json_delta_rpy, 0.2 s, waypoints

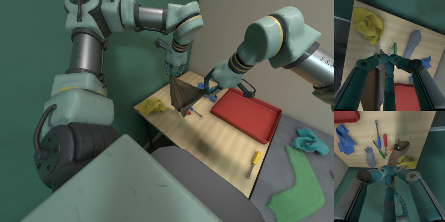R 466 145 292, 17 37 -91, -79 60 10, 0, tips 0 -6 148, 4 3 147, -7 4 147. L 481 354 286, 16 37 -92, 70 61 37, 2, tips 0 8 148, 7 -5 147, -9 -5 146. Base. Camera 85 51 589, 49 41 -77, 64 -77 0

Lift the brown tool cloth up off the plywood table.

{"right": {"position": {"x": 1.5, "y": 2.6, "z": 7.6}, "thumb": {"thumb_x": 0.0, "thumb_y": 12.3, "thumb_z": -6.7}, "index": {"index_x": -12.6, "index_y": -8.6, "index_z": -9.2}, "middle": {"middle_x": 14.5, "middle_y": -8.1, "middle_z": -9.2}}, "left": {"position": {"x": 2.1, "y": 1.8, "z": 7.4}, "grip": 0.00, "thumb": {"thumb_x": 0.0, "thumb_y": -14.0, "thumb_z": -7.7}, "index": {"index_x": -15.3, "index_y": 9.5, "index_z": -9.7}, "middle": {"middle_x": 14.1, "middle_y": 8.0, "middle_z": -8.3}}, "base": {"forward": 0.1, "left": 0.1, "turn_left": 0.0}}
